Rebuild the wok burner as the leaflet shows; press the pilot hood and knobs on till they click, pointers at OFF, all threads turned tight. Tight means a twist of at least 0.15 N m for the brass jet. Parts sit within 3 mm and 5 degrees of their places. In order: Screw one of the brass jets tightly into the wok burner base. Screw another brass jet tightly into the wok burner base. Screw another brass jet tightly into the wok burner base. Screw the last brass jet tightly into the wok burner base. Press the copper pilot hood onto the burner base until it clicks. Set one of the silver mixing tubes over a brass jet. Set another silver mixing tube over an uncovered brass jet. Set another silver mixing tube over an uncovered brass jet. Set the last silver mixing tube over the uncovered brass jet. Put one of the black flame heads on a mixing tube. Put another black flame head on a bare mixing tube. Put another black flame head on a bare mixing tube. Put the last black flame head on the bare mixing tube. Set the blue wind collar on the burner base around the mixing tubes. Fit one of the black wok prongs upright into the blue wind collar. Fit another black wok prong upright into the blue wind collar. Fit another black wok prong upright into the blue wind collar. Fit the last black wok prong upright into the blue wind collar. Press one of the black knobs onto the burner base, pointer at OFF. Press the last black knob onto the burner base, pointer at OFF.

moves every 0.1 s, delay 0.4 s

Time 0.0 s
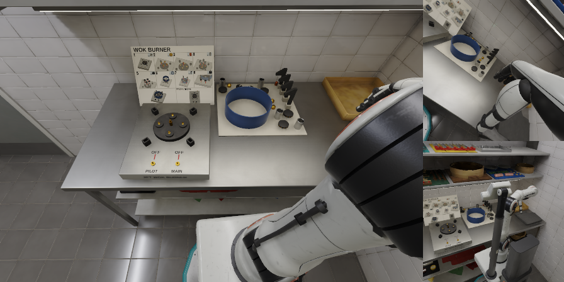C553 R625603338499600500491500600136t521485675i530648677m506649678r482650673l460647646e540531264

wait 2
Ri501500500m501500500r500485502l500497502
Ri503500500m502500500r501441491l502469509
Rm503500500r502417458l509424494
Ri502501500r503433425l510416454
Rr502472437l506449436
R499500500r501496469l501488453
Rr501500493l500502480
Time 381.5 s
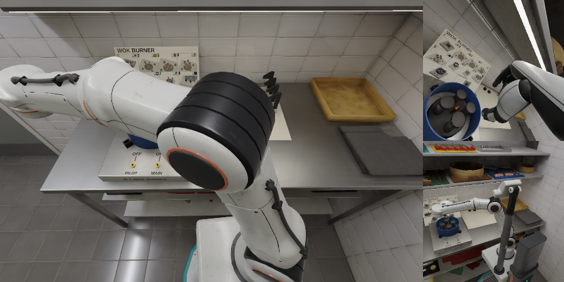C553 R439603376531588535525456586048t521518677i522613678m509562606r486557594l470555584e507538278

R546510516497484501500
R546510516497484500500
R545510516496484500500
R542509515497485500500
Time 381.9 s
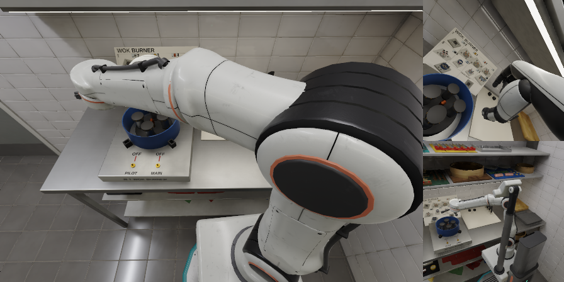C553 R459607383521591536503463593047t521519677i522613678m509562606r486557594l470555584e529532269

R538508514498487500500
R529506511498491500500
R523503509499493500500
R518502508500494499500
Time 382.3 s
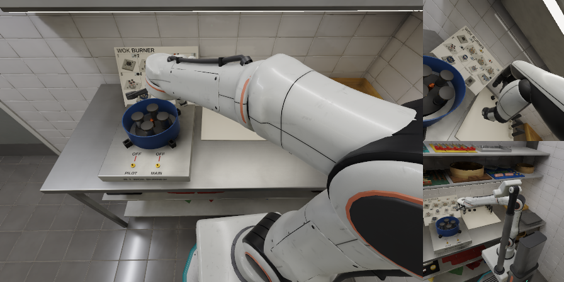C553 R477612390512593534480469593047t521519677i522613678m509562606r486557594l470555584e540531259

R516502506500495499500
R514503505499496500500
R513502504499497500500
R513502504499497500500
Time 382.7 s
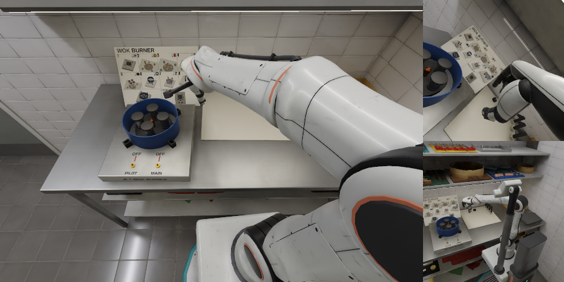C553 R489615394507595532465472590047t521519677i522613678m509562606r486557594l470555584e540531256

R512502504499496499500
R512502504499496499500
R513502504499495500500
R514503505499495500500
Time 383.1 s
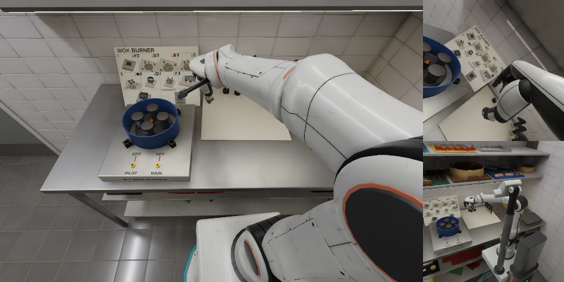C553 R495616397506595531459474587047t521519677i522613678m509562606r486557594l470555584e539531256

R516503506499495499500
R519504507499494499500
R523505508499492499500
R528506510498490499500
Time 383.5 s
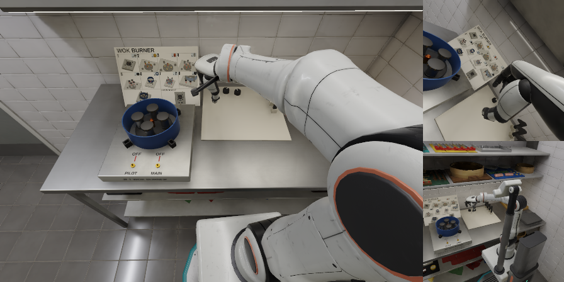C553 R500617399504595530453475585047t521519677i522613678m509562606r486557594l470555584e538531258

R534508513498487498500
R543510517498484497500
R551513520497482496500
R556514522496480496500
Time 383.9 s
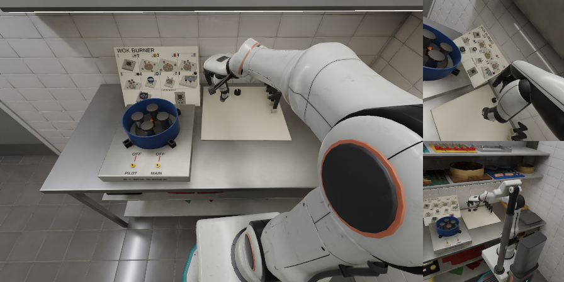C553 R507619402502596529445477580047t521519677i522613678m509562606r486557594l470555584e537531262

R558515522496479496500
R556515521497480496500
R553514520498481495500
R548513518498483495500
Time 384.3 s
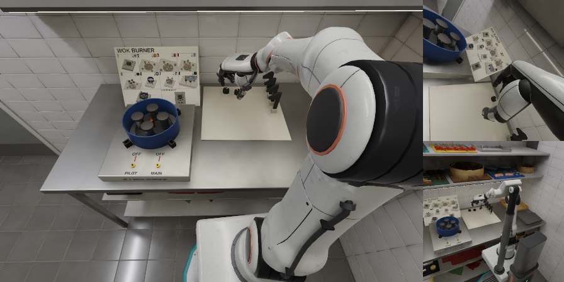C553 R525623409500596526427482566047t521519677i522613678m509562606r486557594l470555584e540532278

R545512517498484495500
R542511515498485495500
R538510514499486495500
R535509513499487496500
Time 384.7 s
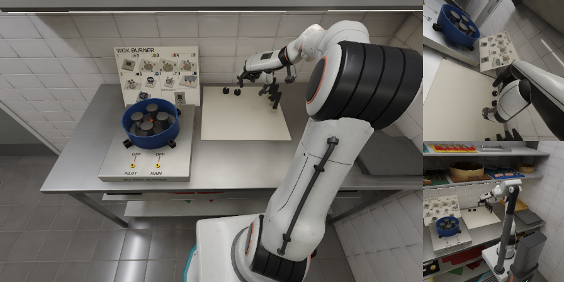C553 R548629418497597523409488540047t521519677i522613678m509562606r486557594l470555584e550541301

R532509511499489496500
R528510510500490496500
R523511509500491497500
R513513505500495498500
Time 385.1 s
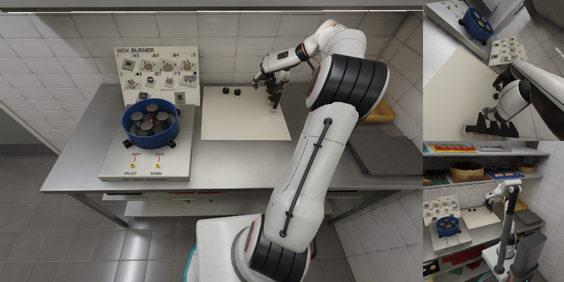C553 R566634425498598521402494518047t521519677i522613678m509562606r486557594l470555584e561555317

R505512502500498498500
hold
R499500499
hold
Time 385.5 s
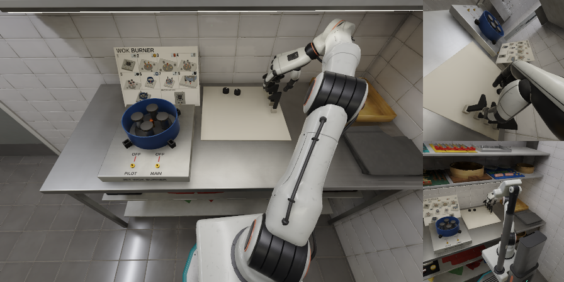C553 R579638430498598520400497502047t521519677i522613678m509562606r486557594l470555584e569570328

hold
hold
hold
R498499499
